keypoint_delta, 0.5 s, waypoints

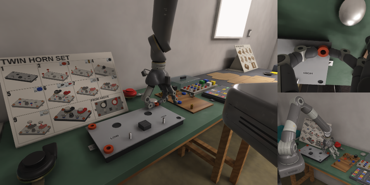R 84 296 610, 0 100 0, 79 0 61, 23, tips 0 -26 158, 30 105 171, 0 21 160, -30 106 171. Camera 327, 0 36 93, 100 0 0

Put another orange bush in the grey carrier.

R500495500492500494506500505t500496500i500500500m500504500r500500500
